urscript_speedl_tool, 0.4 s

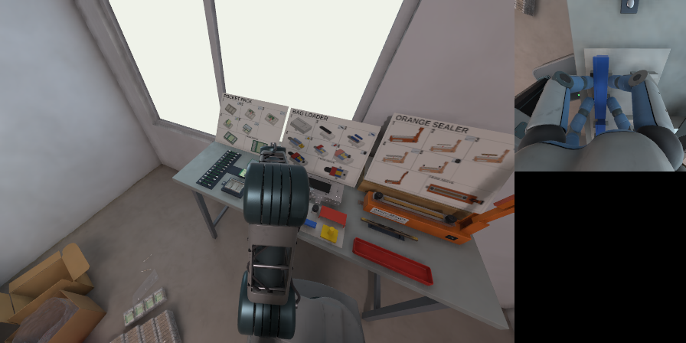R 47 628 415, 0 100 0, 95 0 31, 38, tips 0 -27 158, 29 0 158, 0 30 158, -30 0 158. Base. Camera 1520, 0 71 70, 100 0 0

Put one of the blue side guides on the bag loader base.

speedl(in_tool([0.000, 0.000, 0.000, 0.00, 0.00, 0.00]), a=5)
rq_move(225)
set_thumb([0.000, 0.020, -0.010])
set_index([-0.027, 0.000, -0.011])
set_middle([0.000, -0.026, -0.011])
set_ring([0.026, 0.000, -0.011])
set_base([0.000, 0.000, 0.000])
